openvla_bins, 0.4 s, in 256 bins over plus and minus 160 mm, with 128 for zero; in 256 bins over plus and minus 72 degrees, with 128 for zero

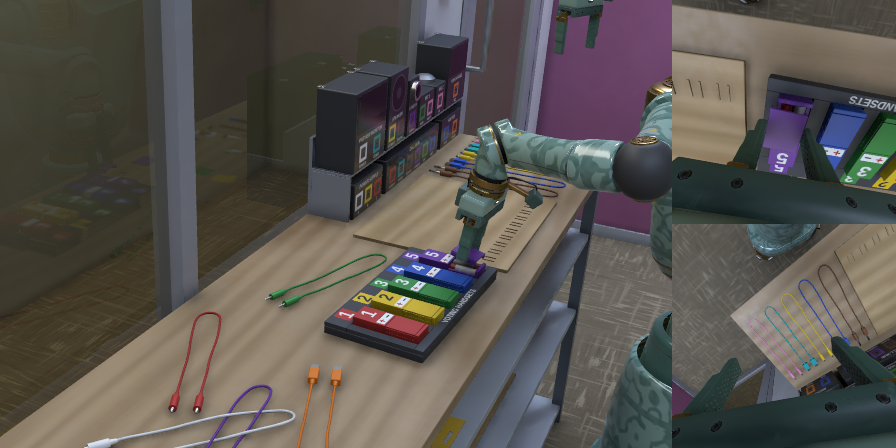R 556 -415 2105, -4 92 40, -76 23 -61, 110. L 242 44 1646, -18 86 48, -52 33 -79, 41. Base. Camera 1555, 4 -91 -40

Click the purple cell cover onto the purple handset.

128 128 128 128 128 128 255 126 130 126 128 125 127 81 128 128 128
